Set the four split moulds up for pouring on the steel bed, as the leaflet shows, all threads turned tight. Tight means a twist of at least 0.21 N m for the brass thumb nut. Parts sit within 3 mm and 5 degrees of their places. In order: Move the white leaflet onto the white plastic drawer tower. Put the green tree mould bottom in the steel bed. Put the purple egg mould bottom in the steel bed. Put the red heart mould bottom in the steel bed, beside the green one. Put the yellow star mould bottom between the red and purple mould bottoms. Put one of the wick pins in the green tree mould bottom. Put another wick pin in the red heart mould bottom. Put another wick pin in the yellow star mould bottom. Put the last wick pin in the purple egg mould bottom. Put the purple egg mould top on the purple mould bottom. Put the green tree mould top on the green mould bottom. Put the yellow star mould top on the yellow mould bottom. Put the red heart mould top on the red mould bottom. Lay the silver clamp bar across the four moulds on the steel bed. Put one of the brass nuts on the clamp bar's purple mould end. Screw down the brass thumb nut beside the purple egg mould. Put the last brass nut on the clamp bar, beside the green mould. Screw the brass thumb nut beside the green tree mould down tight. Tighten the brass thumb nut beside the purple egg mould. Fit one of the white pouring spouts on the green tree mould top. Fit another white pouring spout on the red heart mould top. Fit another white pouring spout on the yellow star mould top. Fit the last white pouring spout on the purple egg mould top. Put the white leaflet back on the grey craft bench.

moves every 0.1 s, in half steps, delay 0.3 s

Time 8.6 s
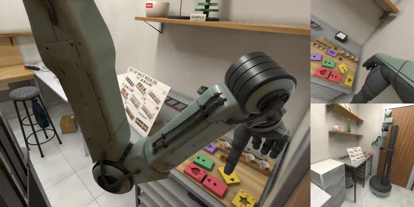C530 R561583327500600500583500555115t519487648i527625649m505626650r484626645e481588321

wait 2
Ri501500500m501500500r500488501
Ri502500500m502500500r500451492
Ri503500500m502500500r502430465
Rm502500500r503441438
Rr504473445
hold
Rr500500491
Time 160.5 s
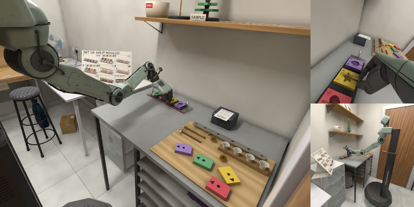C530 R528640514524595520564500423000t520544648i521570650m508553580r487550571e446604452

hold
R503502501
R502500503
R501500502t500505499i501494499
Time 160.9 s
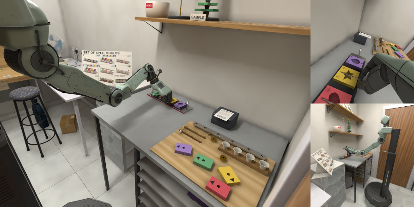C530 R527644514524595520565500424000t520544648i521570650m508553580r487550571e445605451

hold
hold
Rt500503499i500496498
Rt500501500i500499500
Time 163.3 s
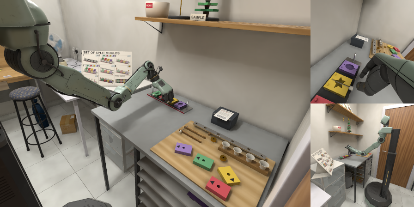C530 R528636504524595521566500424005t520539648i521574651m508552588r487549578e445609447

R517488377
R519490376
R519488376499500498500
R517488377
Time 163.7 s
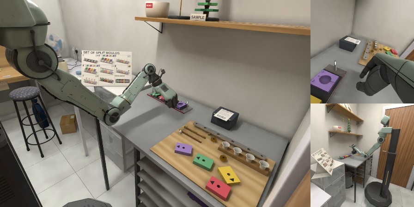C530 R532633478524594522567500425004t520539649i521573650m508552590r487549579e444621432

R516490380500500500500
R515494394500500500500
R514498411499500498500
R509504435499500498500
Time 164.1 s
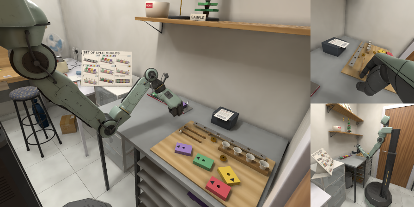C530 R536630451525594523567500426004t520539648i521573650m508552590r487549579e443628417

R504508459
R502510480
R502510492
hold
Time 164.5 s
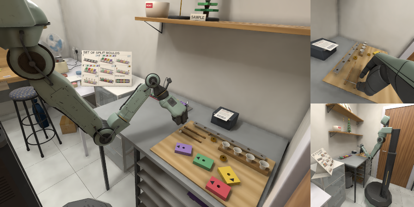C530 R538631434525594524568500426004t520539648i521573650m508552590r487549579e442632407

R500502500
hold
hold
hold
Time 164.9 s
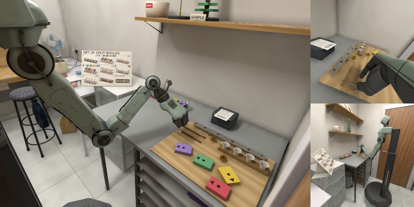C530 R538632432525594523567500426004t520539648i521573650m508552590r487549579e441633405

R500516500
R500534500
R500544500
R500544500
R500538500
R500526500
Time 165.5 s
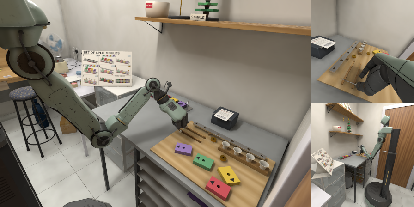C530 R538636432525594523567500426004t520539648i521573650m508552590r487549579e440634404

R500516500
R500510500
R500506500
hold
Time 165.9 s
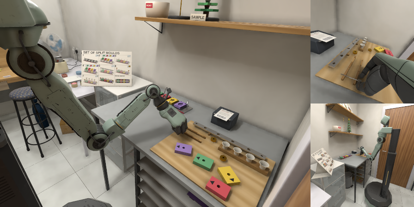C530 R539644432525594523567500426004t520539648i521573650m508552590r487549579e436635402

hold
hold
Rt500503500i500499500
Rt500504500i500497500
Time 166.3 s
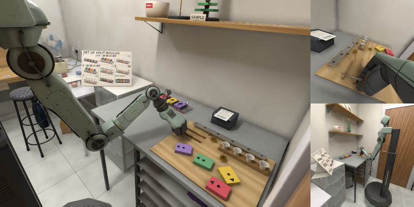C530 R538645432525594523567500426004t520539648i521573650m508552590r487549579e435636402

Rt500504500
Rt500504500i500497500
Rt499500500i500501500
Rt500503499i500497499m500500498r500500499
R499490505t501504499i501496499m500499496r500500496
R499474514i501495499
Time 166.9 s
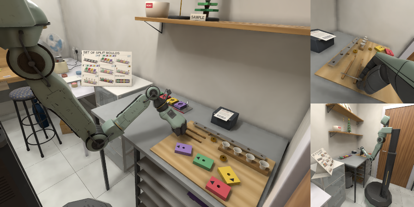C530 R538645432525594523567500426000t520542649i521571650m508552590r487549579e435636402

R502468540m500500496r500500496
R502474572t500505499m500500496r500500497
R505482601498502501500m500500496r500501497
R505490617m500500497
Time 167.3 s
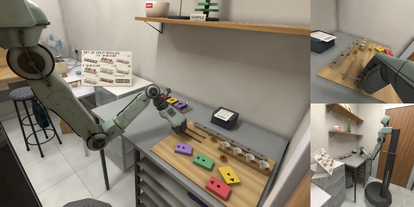C530 R538643433526594523567500426000t520543649i522570650m508552586r487549576e436635403

R504494624499502503500
R502496624499502503500
R503496623498502501500
R503496623500502500500m500501499r500501499
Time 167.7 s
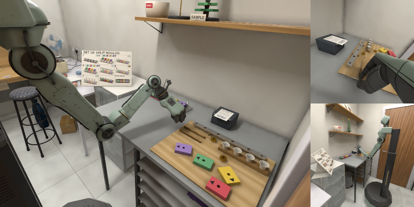C530 R539639453525594522566500425000t519543649i522570650m508552582r487549572e443629415

R504498615501502502500
R503500597
R503502574
R502506552
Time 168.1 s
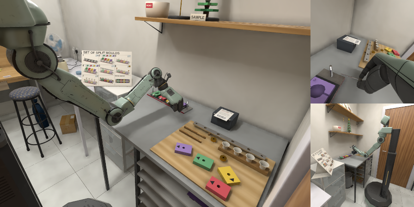C530 R540638481525595520565499424000t519543649i522570650m508552581r487550572e449619432

R501508530500500500500
R500510512
R501508502
hold
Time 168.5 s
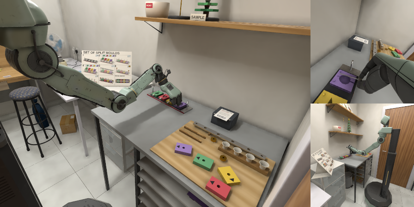C530 R541639498524595519564500423000t519543649i522570650m508553580r487551571e452608443

hold
hold
hold
hold
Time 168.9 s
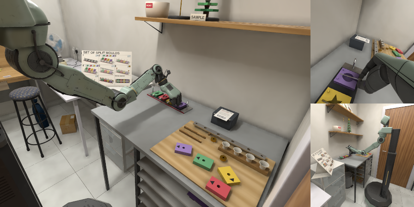C530 R541640500524595519564499423000t519543649i522570650m508553580r487551571e452607444

R497508499503506501500t501505499
R495516499504510500500
R496516498
R499512498503502501500
R501506502
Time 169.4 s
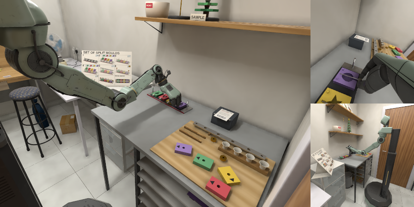C530 R540641500524595520562501421000t519543649i522570650m508553580r487551571e452607444

R504502502500500500500
hold
hold
hold
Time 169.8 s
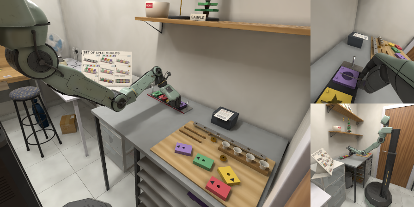C530 R540644500525595521560502420000t519544649i522570650m508553580r487551571e451608444

Rt501502499i500498499
Rt499500500i500499500
Rt500499500i500501500
hold
Rt501499500i500501500
Rt501499500i500502500
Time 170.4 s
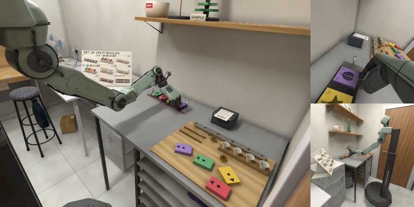C530 R541644500525595521560502420000t519543649i522571650m508553580r487551571e452608444

Rt501497500i500503500
Rt500497500
Ri499500500
Ri500498500
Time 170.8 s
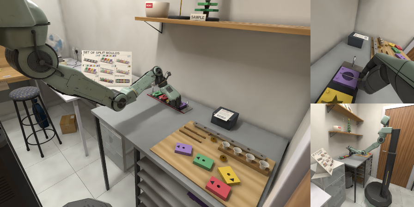C530 R541644500525595521560502420002t519542649i522573650m508553580r487551571e452608444

R500498500
R498496501t500501500
R497490499
R496484498t501500500m500500501r500500501
R493478500498498501500t500499500i499501500m500499504r500499504
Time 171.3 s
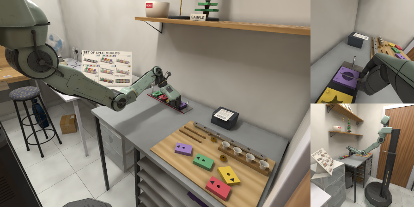C530 R541644500525595521560502420004t519539649i522573650m508553580r487551571e452608444

R485468506496492505500m500498505r500499506
R470460515490482510500m500498505r500499506
R450454526482468517500m500499504r500499504
R438452533479460519500
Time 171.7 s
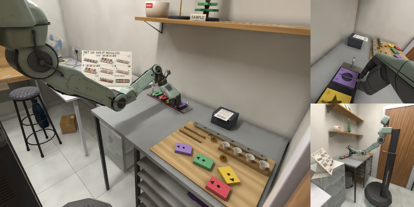C530 R539640500524595521561501421004t520539649i522573650m508553582r487550573e451608444

R436456537478460517500m500501502r500499501
R444466530478466515500
R458476524483474510500m499501502
R472484516490484506500
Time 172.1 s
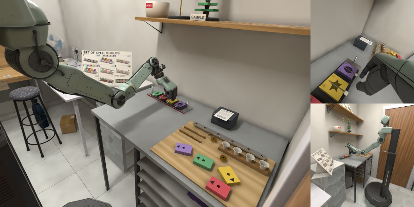C530 R529631504510599513576501436004t519539649i521573650m508551587r487549579e450605448

R484492509493490504500
R493496504
hold
hold
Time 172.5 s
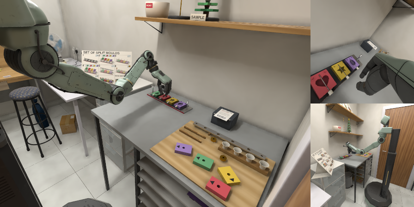C530 R519625509501600501588499452004t519539649i521573650m508552589r487548579e447603453

hold
Rt500494501i500508502m500500505
Rt499479503i500522503m499503523
Rt500464502i503533502m499527549
Rt501460498i507538498m499564552
Rt501468495m501561533
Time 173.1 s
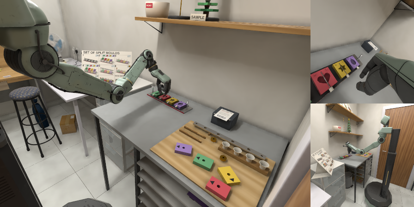C530 R518625510500600500589500454006t519538649i521575651m508552591r487548579e447602453

Ri507517496m502541509
Rt500492498i504508498m502520500
hold
hold
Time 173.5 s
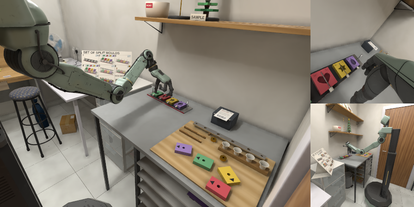C530 R518625510500600500589500454097t520495649i527617651m507606650r487548579e447602453

R503500477500498500500t500508501i500494501m500494500
R507502452t500512501i500490501m500490500
R513504426500496500500t500513501i500489500m500487500
R518504407500496500500t500511500i500490500m500489500
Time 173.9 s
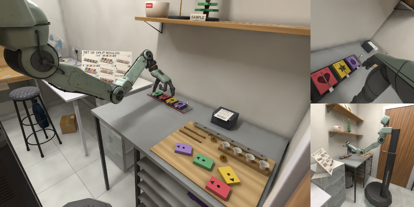C530 R518625510500600500589500454115t520487647i531626649m508626650r487548579e447602453

R521506389500496500500t500506500i500490500m500495500
R524506380498494501500t500505500i500495500m500495500
R523506379498494501500i500501500m500499500
R522506377498494501500t500507500i500501500m500497500r500500499
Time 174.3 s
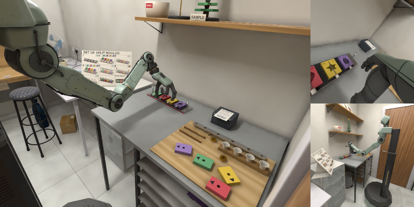C530 R521625495501600500590500457091t520502649i531612650m508612650r487548579e447611444

R522508377497494499500t500501500i500498500r500500501
R522508377497496499500t500501500i500499500r500500501
R523506379498496501500t500498500i500497500m500498500
R524506378500494500500
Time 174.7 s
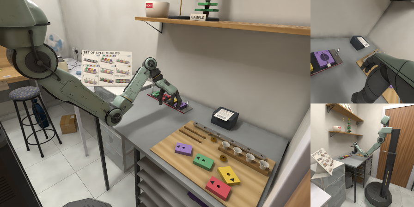C530 R526626468500600501592500461082t520507649i531609650m508608650r487548579e447622428

R523506376499494498500
R522506377497496499500
R523506379497496499500
R524508380499496498500
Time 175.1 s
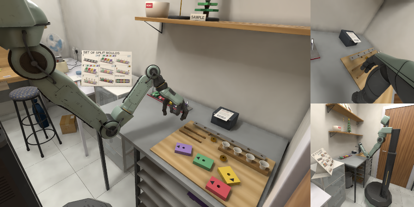C530 R531628441501600501594500465078t520508649i530605650m508606650r487548580e447628412

R521510391499496498500
R516510408499496498500
R511512434
R506514458498498501500
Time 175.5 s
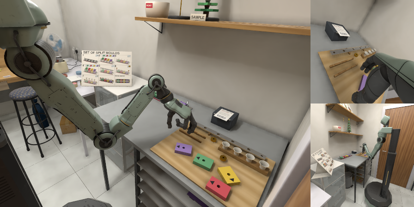C530 R536629414501600500595499469078t520508649i530605650m508605650r487548580e446632399

R504514479
R503512494
hold
R498502501
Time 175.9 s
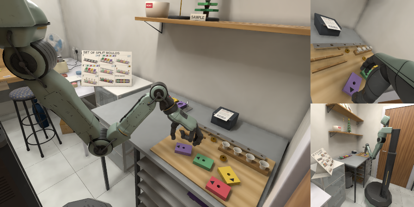C530 R538632398501600500596499472078t520508649i530605650m508605650r487548580e445633392

hold
hold
hold
R500520500
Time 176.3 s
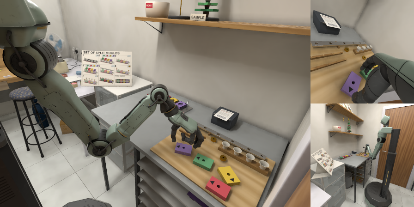C530 R539634398501600499596499472078t520508649i530605650m508605650r487548580e444634391

R498542501
R498548501
R501538502
R500528500
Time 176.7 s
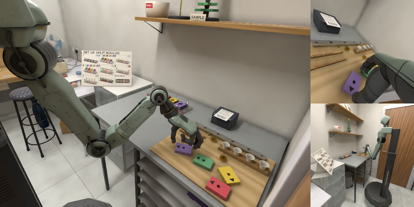C530 R538637398501600499596499472078t520507649i530605650m508605650r487548580e443634391

R500516500
R500508500
hold
hold
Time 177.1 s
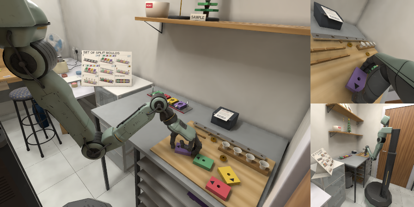C530 R538644398501600499596499472078t520507649i530605650m508605650r487548580e438636390

hold
Rt500504500i500497500m500497500
Rt500505500i500495500m500495500
Rt500505500i500495500m500495500
Rt499500500i501500500m500500501
Rt500508500i500497500m500498500r500500498
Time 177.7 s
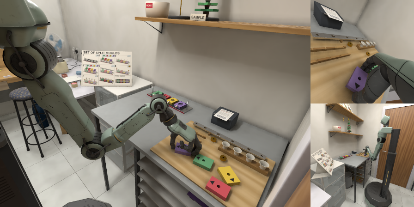C530 R538645398501600499596499472075t520509649i530603650m508604650r487548580e437637390

Rt501516499i499494500m500494499r500500496
Rt501521498i499490499m500490498
Ri499490500r500500496
R499490503t501520498i499488499m500489498r500500497
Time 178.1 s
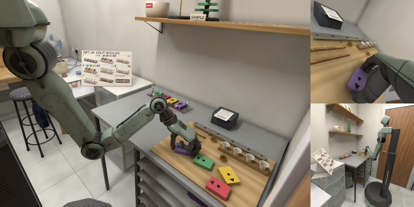C530 R538645398501600499596499472072t519511649i531602650m508603650r487548579e437637390

R497472511500498500500r500500497
R493462532500492500500r500500497
R489466562500482500500
R486476591500476500500i500490500r500501497
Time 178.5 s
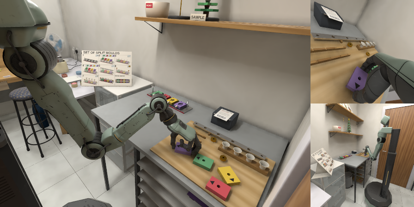C530 R538644398501600499596499472070t520512649i530601650m508602650r487548574e438636390

R482484609500472500500
R482492617500468500500r500501497
R480494618502468499500
R481494619503468501500m499490499r500501498
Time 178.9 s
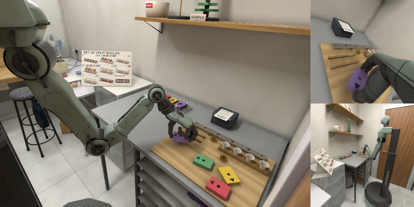C530 R536637414502600499599498486070t520512649i531601650m508601649r487549571e440635394

R481496619503468501500
R485496619500468500500r500502499
R491494621502468499500
R498494621503466501500
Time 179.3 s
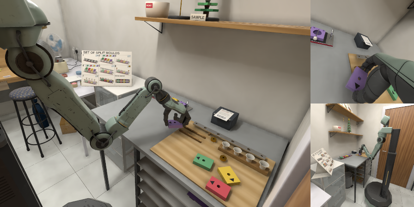C530 R531636440502600500599498510070t520512649i531601650m508602650r487550568e441634402

R506496619503466501500
R518494616503468501500
R532494616502468499500
R546494608502470499500
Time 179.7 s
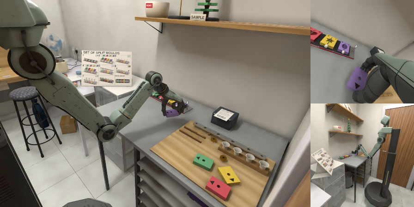C530 R530635466502600500594499534070t520512649i531601650m508602650r487552567e444630411

R560496592504472500500
R566496579504476500500
R561500566503480498500
R549502553503484498500
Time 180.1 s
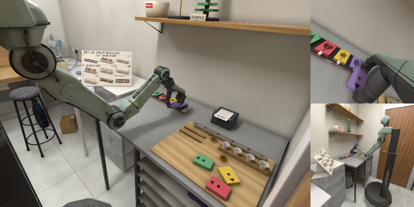C530 R538634491501600499583500555070t520512649i531601650m508602650r487552567e454620423

R537504536503488498500
R524506521502494496500
R513510506502498496500
R505508501
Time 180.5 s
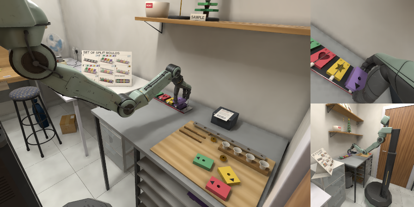C530 R549635505500600500574500567070t520512649i531601650m508602650r487552567e465608431

hold
R502500499
Rt502521498i498489499
hold
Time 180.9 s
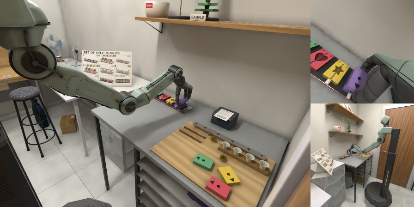C530 R551636507501600501573498569070t520512649i531601650m508602650r487552567e467605432

hold
R499506498500502500500
R499514498
R500516500501502502500
R500512500
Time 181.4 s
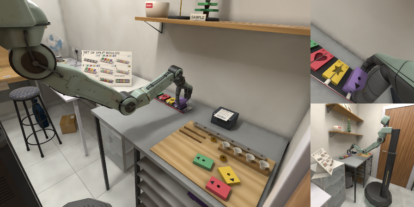C530 R552636507502600501573498568070t520512649i530601650m508601650r487552567e467605432

R500510500
R500508500
R500504500
hold
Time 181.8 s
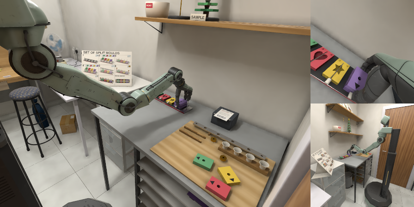C530 R552639507501600502574498567070t520512649i530601650m508601650r487552567e466606432

hold
Rt500511499i500495500m500495499
R500500500t501500500i500499500m500499500
Rt500499500i500501500m500501500
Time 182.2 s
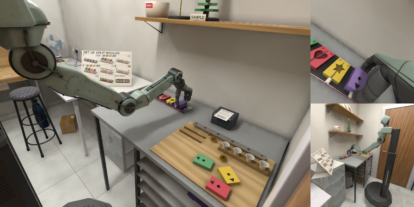C530 R552640507501600502574498567070t520512649i530601650m508601650r487552567e466606432

R500498500
Rt499500500i500501500m500501500
R500494500t500499500i500501500m500501500
R499478498t500497500i500504500m500504500
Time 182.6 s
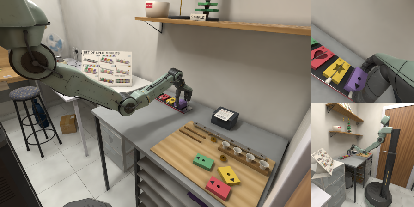C530 R552640507501600502574498567073t520510648i530602650m508602650r487552567e466606432

R499458491502502499500i500503500m500503500
R502446467500510500500i500501500r500499502
R503446436498520501500m500499500r500499506
R504462406498528501500m500499500r500499506
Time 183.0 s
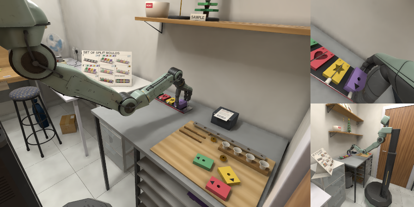C530 R552638507501600502574498567077t520508648i530604650m508604650r487552567e466606432

R506482386500534500500t499501500r500499507
R507496376498536501500i501500500r500499506
R505500377497536502500r500498505
R505502377497538502500r500499503
